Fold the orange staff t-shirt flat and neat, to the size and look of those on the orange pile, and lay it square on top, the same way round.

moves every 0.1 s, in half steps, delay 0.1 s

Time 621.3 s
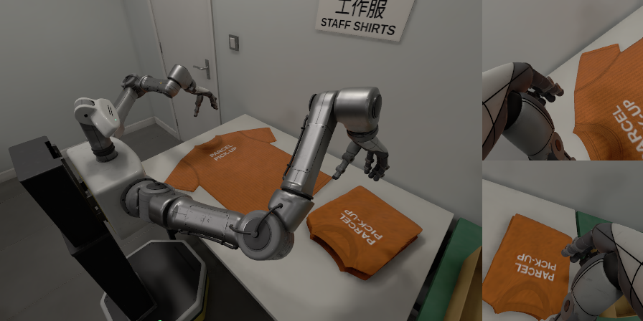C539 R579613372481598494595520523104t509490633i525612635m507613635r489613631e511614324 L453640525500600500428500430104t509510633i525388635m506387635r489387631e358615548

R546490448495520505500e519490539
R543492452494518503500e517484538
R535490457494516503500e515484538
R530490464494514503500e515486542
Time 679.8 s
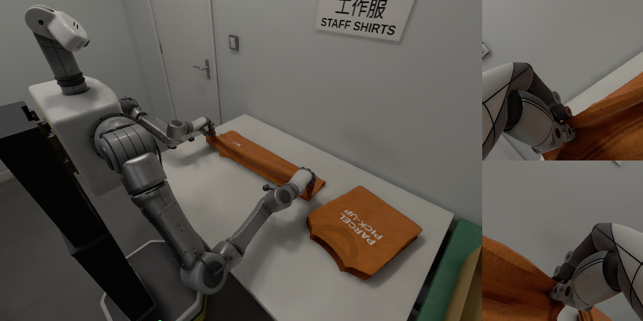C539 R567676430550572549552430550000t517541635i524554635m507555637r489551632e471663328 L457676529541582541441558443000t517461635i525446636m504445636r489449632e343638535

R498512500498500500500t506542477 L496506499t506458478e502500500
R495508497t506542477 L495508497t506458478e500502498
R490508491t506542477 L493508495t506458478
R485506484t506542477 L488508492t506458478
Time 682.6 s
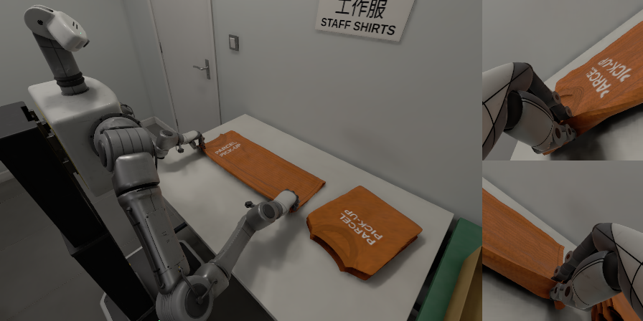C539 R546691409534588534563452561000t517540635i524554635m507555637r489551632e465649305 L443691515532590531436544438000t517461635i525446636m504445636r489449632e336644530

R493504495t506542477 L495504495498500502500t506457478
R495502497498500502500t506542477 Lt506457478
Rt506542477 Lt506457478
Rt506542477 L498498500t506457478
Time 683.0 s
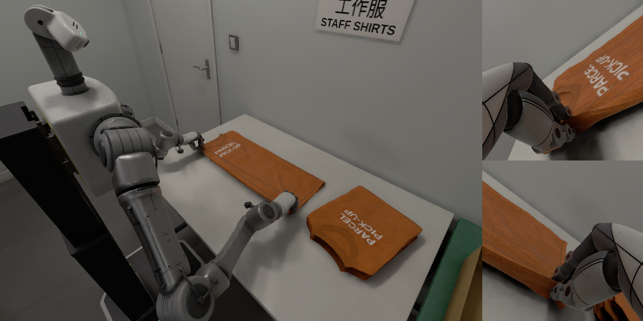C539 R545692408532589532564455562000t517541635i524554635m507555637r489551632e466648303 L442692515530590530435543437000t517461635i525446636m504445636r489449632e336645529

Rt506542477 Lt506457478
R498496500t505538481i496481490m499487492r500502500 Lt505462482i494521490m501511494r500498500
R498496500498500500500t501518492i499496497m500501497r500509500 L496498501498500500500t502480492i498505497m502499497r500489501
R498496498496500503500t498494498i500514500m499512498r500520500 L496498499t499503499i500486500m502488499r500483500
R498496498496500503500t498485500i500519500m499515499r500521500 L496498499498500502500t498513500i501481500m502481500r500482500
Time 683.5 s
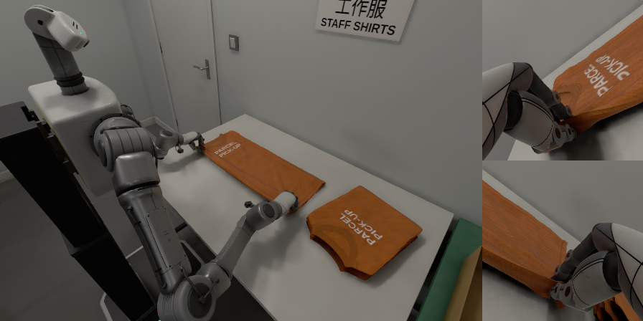C539 R545692408532590531564456563000t517542634i525556636m508557636r489556631e466647303 L442692515530591529435542437001t517460634i525444636m505442635r489443632e336644530

R498496498496500503500t497482500i500520499m498518499 L498498498496500503500t497517500i499480499m502482500r500489499
R496496499496500503500t498487501i500512500m499512500r500507500 L498496498496500503500t498513500i499488499m501490500r500491500
R496496499497500505500t499496500i500504500m499505500 L498496498496500503500t499504500i499496500r500495500
R496496499495500505500i500499500 L496496499t500499500m500501500
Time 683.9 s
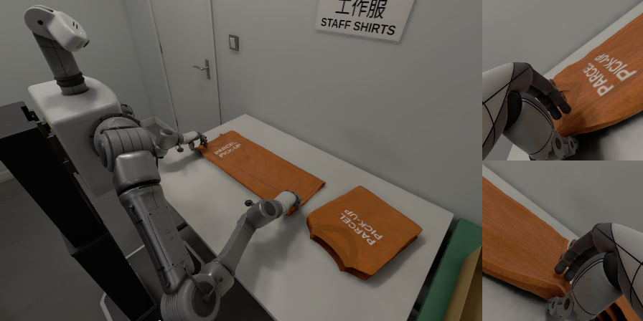C539 R545692407530591529565459564035t514525634i525576635m506576635r489575632e469644302 L442691514529592528434540436035t514475634i525424635m507424635r489427632e336644530

Rt500501500i500498500 L496498499498498502500i500501500
R498496498496500503500t500501500 L496498499498498502500i500501500
R495496497496500503500 L495498497496500503500e505492507
R491496493497500505500 L491496493496500503500
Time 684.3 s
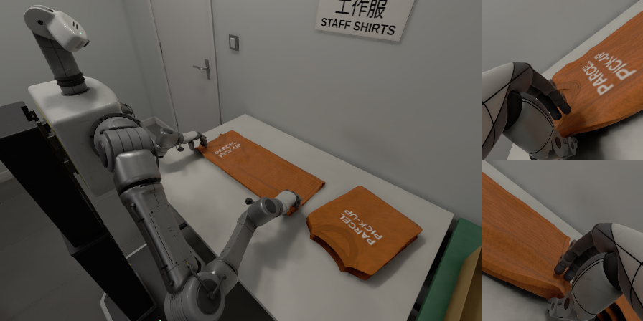C539 R545691407527593526566462565033t515526634i525575635m506575635r489575632e472641302 L441691514527593526434538435032t515473634i525425635m507425635r489425632e336644530

R486498490497500505500 L488496490495500505500
R484496487495500505500 L484496487495500505500
R484492487493500507500 L484494487493500507500
R484490487493500507500 L483492485493500507500
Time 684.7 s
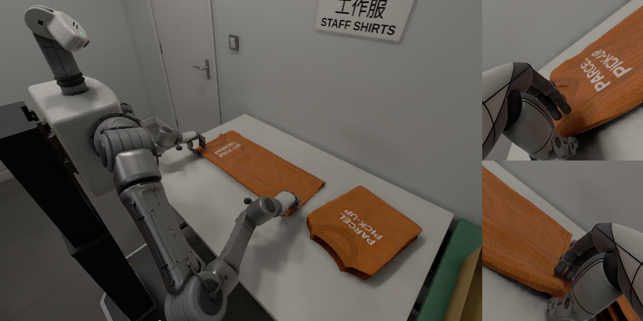C539 R542691405524594523568467566033t515526634i525575635m506575635r489575632e473638300 L439691512524594523433533434032t515473634i525425635m507425635r489425632e336643531

R485486486491500508500 L484488487491500508500
R484484487491500510500 L484486487491500508500
R486480488491500510500 L486482488491500510500
R486478488490500510500 L488478488491500510500
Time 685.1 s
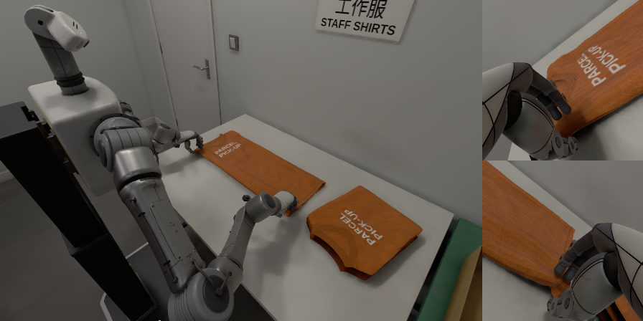C539 R539689402518597518570475567033t515526634i525575635m506575635r489575632e477630297 L436689509518597517431525432032t515473634i525425635m507425635r489425632e335642531

R488474490490498510500 L488474490491500510500e511482514
R488472492490498510500 L488472492491500510500
R491468495491500510500 L491470495490500510500
R493466497491500510500 L493468495490500510500
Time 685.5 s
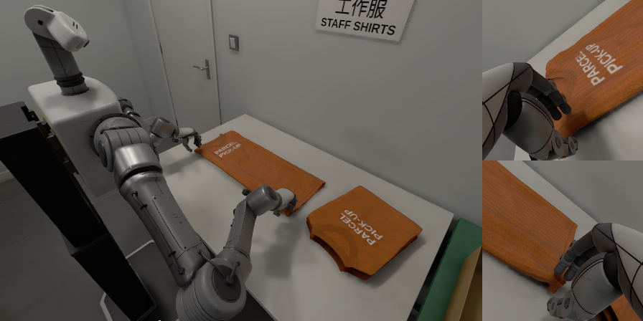C539 R537684400511599511570485569033t515526634i525575635m506575635r489575632e484619296 L434684506512599511430516431032t515473634i525425635m507425635r489425632e337639534

R495464497491500510500 L496464499491500510500
R498462498491500508500 L498464498491500510500
R498464500491500508500 L500464500493500507500
R498466502493500507500 L500466502493500507500e519472517
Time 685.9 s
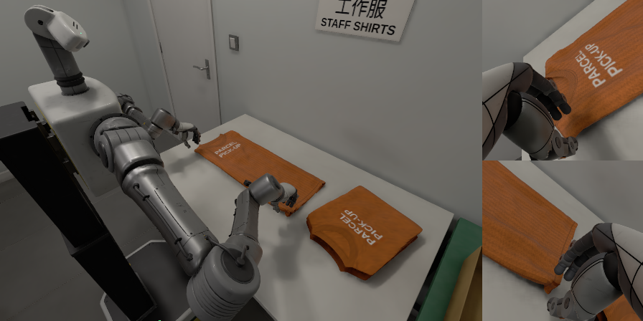C539 R536677399505600505571493570033t515526634i525575635m506575635r489575632e490607296 L433677506505600504429506430032t515473634i525425635m507425635r489425632e339635537

R500468502493500507500 L501470504495500507500
R500470502495500505500 L500472502495500505500
R500478502496500503500 L498478502496500503500
R498486500 L498488500498500502500
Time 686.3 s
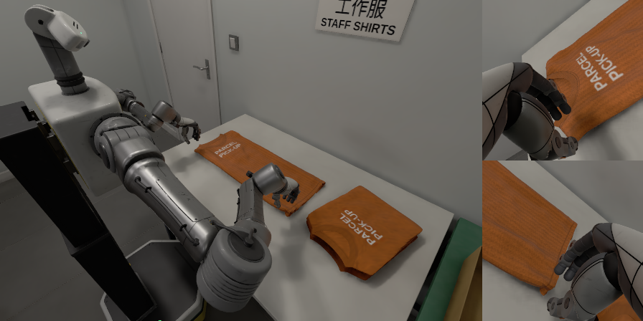C539 R537671399501600501572499570033t515526634i525575635m506575635r489575632e495597299 L433671506501600500429501430032t515473634i525425635m507425635r489425632e342630539

hold
hold
hold
B499500497
B496501487
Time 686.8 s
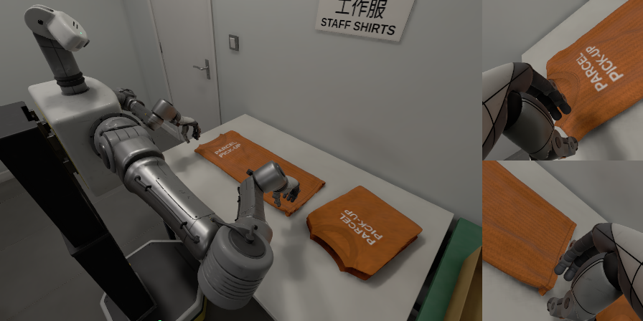C539 R537670399500600500572500570033t515526634i525575635m506575635r489575632e495595299 L433670506500600500429500430032t515473634i525425635m507425635r489425632e343629540

B491502472
R495498497500500500500 L496496499 B485504458
Re507494507 B481505445
B477506435
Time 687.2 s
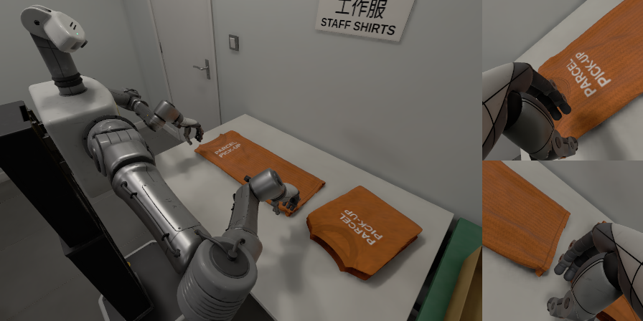C539 R534671387500600500576500565033t515526634i525575635m506575635r489575632e485595289 L438671500500600500424500435032t515473634i525425635m507425635r489425632e350629540

B475506427
B474507424
B474507423
B474507424
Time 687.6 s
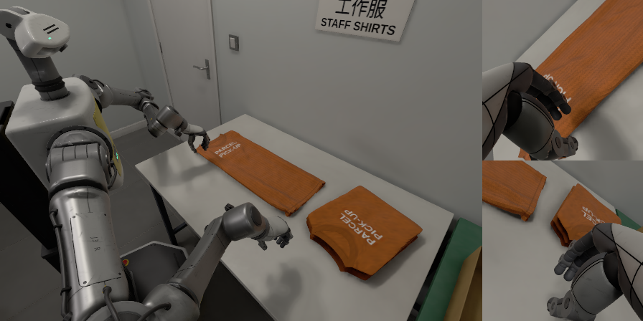C539 R519671350500600500588500548033t515526634i525575635m506575635r489575632e453594265 L448670481500600500413500451032t515473634i525425635m507425635r489425632e370629538

B476506430
B479506438
B483505449
B487503462
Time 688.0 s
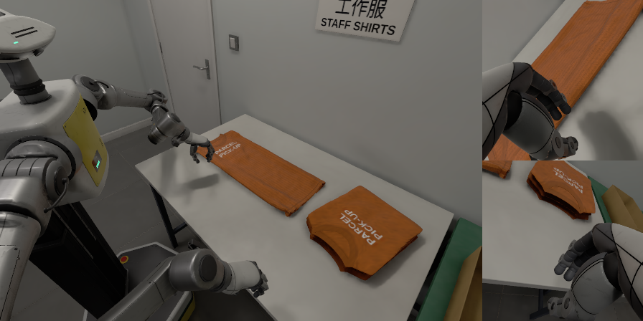C539 R497670317500600500596500530033t515526634i525575635m506575635r489575632e416594247 L454670460500600500405500470032t515473634i525425635m507425635r489425632e389629531

B492501477
hold
hold
hold
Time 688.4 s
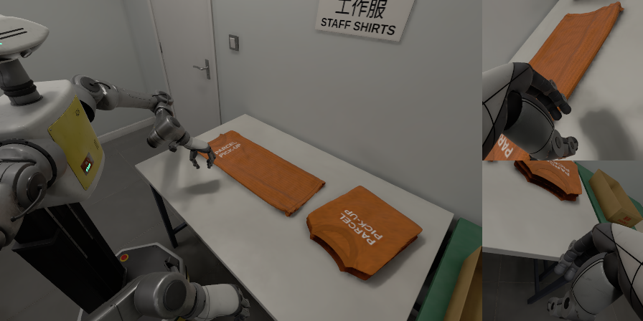C539 R487671306500600500598500522033t515526634i525575635m506575635r489575632e401594242 L455670451500600500403500477032t515473634i525425635m507425635r489425632e396629527

hold
hold
hold
hold
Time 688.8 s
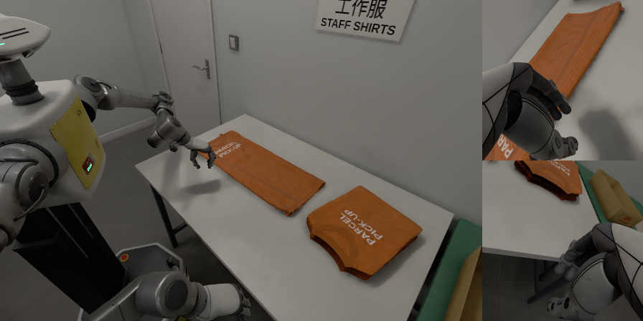C539 R488671307500600500598500522033t515526634i525575635m506575635r489575632e401594242 L455670452500600500403500477032t515473634i525425635m507425635r489425632e396629528

hold
R499494518500504500500t500499500i500501500m500501500r500501500 L507496507500504500500t500501500i500499500m500499500r500499500
R498492537500506500500t499495500i500505500m500504500r500505500 L514492512500506500500t499505500i500496500m500496500r500495500
R498490549500508500500t499492500i500508500m500508500r500508500 L521492517500508500500t499508500i500492500m500492500r500492500
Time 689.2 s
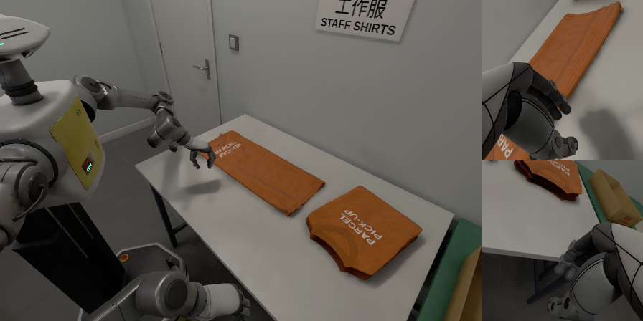C539 R488670308500600500598500521033t515526634i525575635m506575635r489576632e401595242 L455670452500600500402500478032t515473634i525425635m507425635r489425632e395629528

R501490551500510500500t498490500i500511500m500510500r500510500 L523492518500510500500t498510500i500490500m500490500r500489500
R502490557502510500500t498490500i500511500m500511500r500510500 L526490520500510500500t498511500i500489500m500489500r500489500
R500488561502510498500 L528488520500510498500
R499488565500512500500 L530488521500512498500
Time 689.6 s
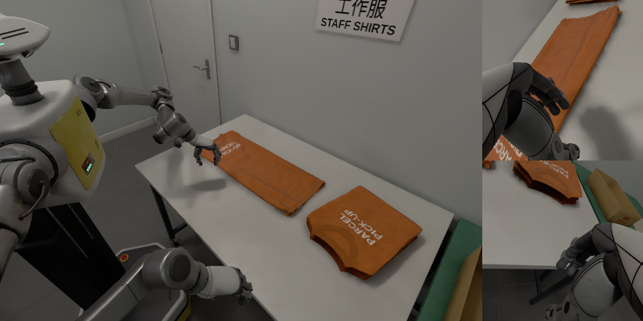C539 R488669318500600500599500515054t513516634i525586635m506586636r489586632e406606246 L461668455499600500401499485053t513484634i525414636m507414635r489413632e395624531

R500486569500512500500m500501500 L530488523500514498500
R502486573500512500500 L535486525498514500500
R503486577502514500500 L535486525498514500500e500462514
R502486581502516500500 L537486526500514500500
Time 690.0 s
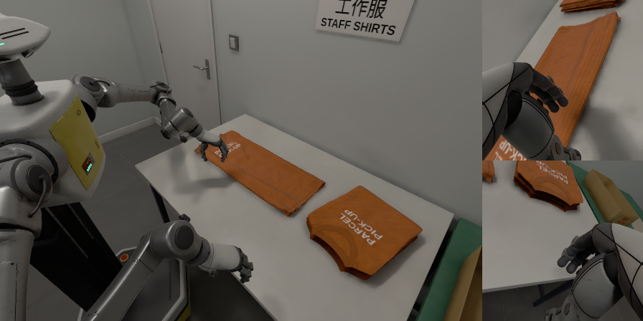C539 R488667332500600501600499506061t512512634i525590635m506590635r489590632e416619253 L468666460500600500400500494062t512488634i525410635m507410635r489410632e394618534

R502484583502516500500 L539486528500514498500
R502484585500516500500 L541486527500516498500
R503484589500516500500e578548590 L542484529500516498500
R501484591500516500500 L542484529500518500500
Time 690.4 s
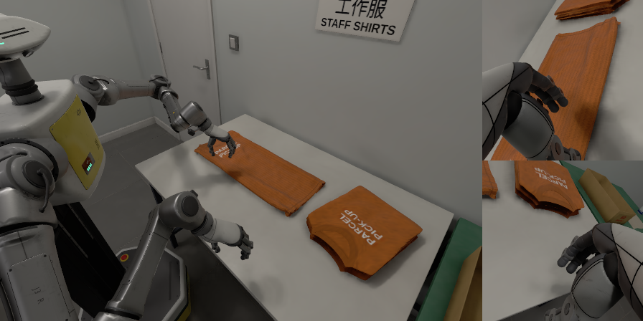C539 R489664349501600502600499495061t512512634i525590635m506590635r489590632e430633268 L476664465500600500400500505062t512488634i525410635m507410635r489410632e395611536

R502484593502516500500 L544484529498518500500
R502484593502516500500 L544484529498518500500
R502484595502518500500e564520613 L545482529500516498500
R502484597502518500500e589460590 L545482529500516498500
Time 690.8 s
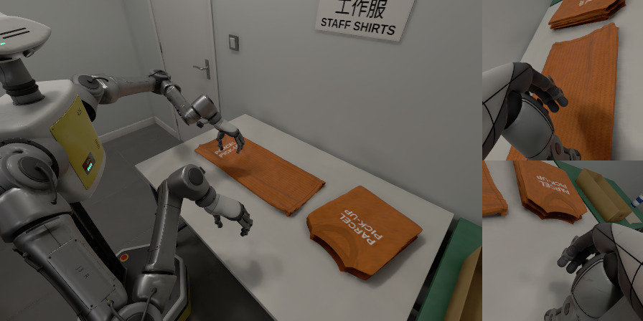C539 R490661368501600503598499483061t512512634i525590635m506590635r489590632e444641290 L485661471499600500402499517062t512488634i525410635m507410635r489410632e396605537

R503482599502516500500e610402573 L545482529500518498500
R504482593500516500500e608376573 L546482531500518500500
R504482593502518500500e590386586 L548482530500518500500
R502482593502518502500e569404598 L547482528500518498500
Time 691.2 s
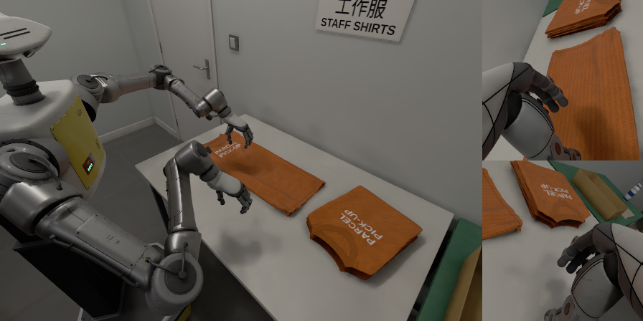C539 R491658388502600503596498471061t512512634i525590635m506590635r489590632e464627308 L495658478499600500405499530062t512488634i525410635m507410635r489410632e399599537

R502482593502518502500e554418602 L545484529500518498500
R502482593502518502500e538432605 L544482529500518498500
R503482591502518500500e526444605 L543482527500516500500
R501482589502516500500e515454601 L545482525502516500500
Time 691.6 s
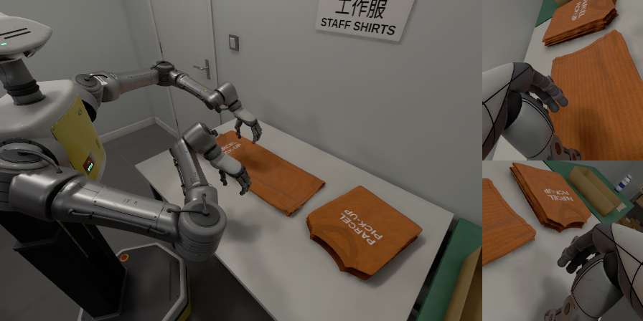C539 R492655408503600503591499458061t512512634i525590635m506590635r489590632e475610329 L505655484500600499409500542062t512488634i525410635m507410635r489410632e404594535

R500484585504516499500e509452598 L543484525502516500500
R502484583504516499500e504444595 L541482525502516498500
R502484581502514500500e498438596 L538484522500516498500
R501484579502514500500e493432590 L538484522500516500500
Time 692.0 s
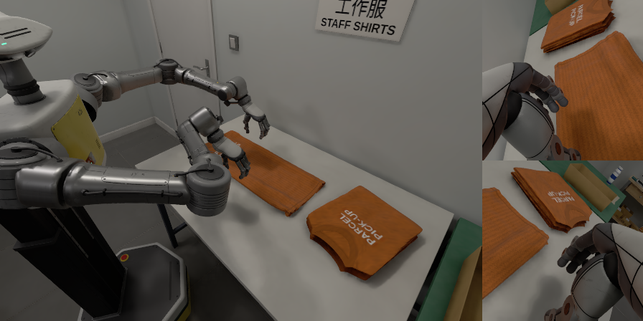C539 R493652426503600504585499447061t512512634i525590635m506590635r489590632e478599350 L515652490499600500415500552062t512488634i525410635m507410635r489410632e411591532

R501484575502514500500e487430588 L538484520500514500500
R502484571502514500500e480438585 L536486520502514500500
R501484567502512500500e474440584 L534484519502512498500e539496467
R501488563502512500500e469446580 L529488517500512500500
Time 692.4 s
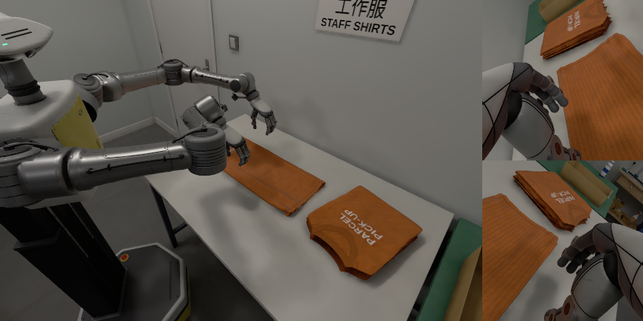C539 R493649442504600504579499439061t512512634i525590635m506590635r489590632e475585369 L523649495500600500421500561062t512488634i525410635m507410635r489410632e418591526

R502486559502510498500e466458575 L529484517502512500500
R499490553502510500500 L525490514502510500500
R500488549502510500500 L524490512502510500500
R502488544502508500500 L522488512500508500500
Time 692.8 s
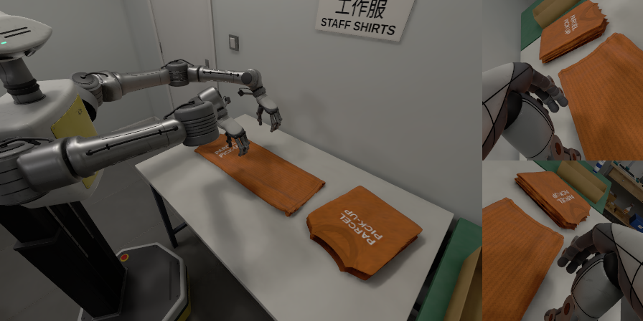C539 R494647455504600504574500432061t512512634i525590635m506590635r489590632e468577384 L529648499500600500426500568062t512488634i525410635m507410635r489410632e425590520

R500490538502506498500 L518490509500508500500
R498494523502504498500 L509492505
hold
hold
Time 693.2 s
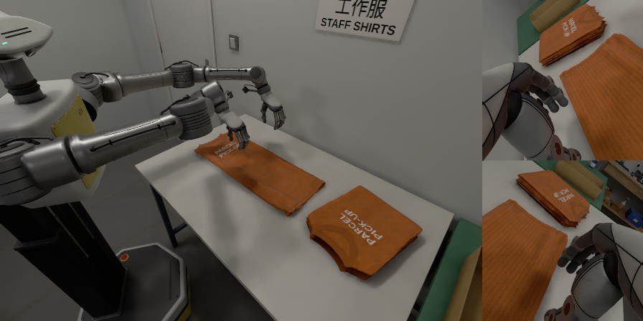C539 R494646464505600504570500429061t512512634i525590635m506590635r489590632e463578393 L533646502499600499430500572062t512488634i525410635m507410635r489410632e431590513

hold
hold
hold
R499498496 L495498495
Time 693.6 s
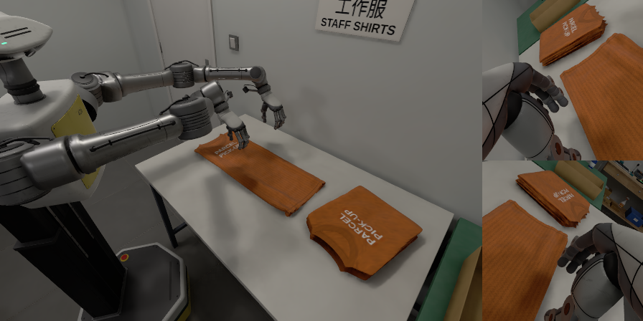C539 R494646464505600505570500429061t512512634i525590635m506590635r489590632e463578393 L533646502499600500430500572062t512488634i525410635m507410635r489410632e431590513

R499500494 L495498493
hold
hold
hold
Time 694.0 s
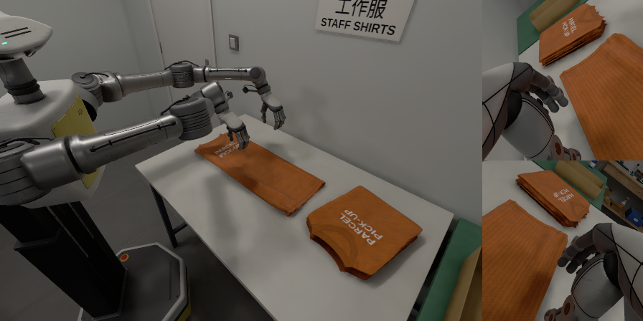C539 R495646463505600505570500429061t512512634i525590635m506590635r489590632e463579392 L533646501499600500430500572062t512488634i525410635m507410635r489410632e431590514

R497500496 L497498496
R497508496e497512505 L497506496e506512489
R497520496e497524505 L497518496e506524489
R498532498e497538505 L495532497e509540490
R500542498e497548505 L497542496e509548490
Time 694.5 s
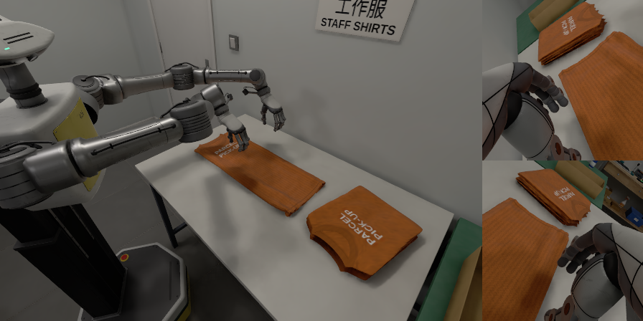C539 R494649463505600505570500429061t512512634i525590635m506590635r489590632e463581392 L533649501500600500430500572062t512488634i525410635m507410635r489410632e431592514

R498554498e497558505 L495554497e508556488
R497552496e497556505 L497552496e508552488
R497548496e497552505 L497548496e508550488
R497546496e497552505 L497544496e508550488
